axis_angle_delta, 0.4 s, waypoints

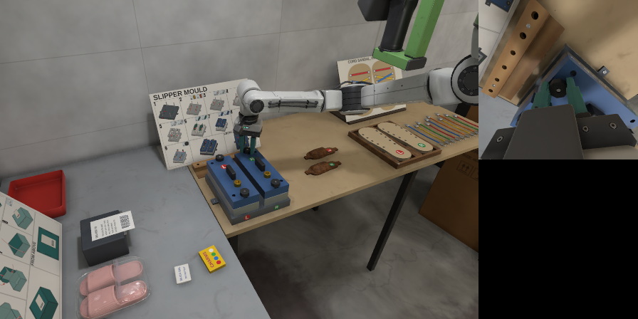R 807 360 82, 0 0 -100, -60 -80 0, 29. Base. Camera -56 762 717, 75 -32 -58, -39 -92 1

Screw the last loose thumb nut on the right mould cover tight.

position: -0.1 0.0 0.0; rotation: 0.00 0.00 -1.00 35.6; gripper: 4.4
base: 0.0 0.0 0.0
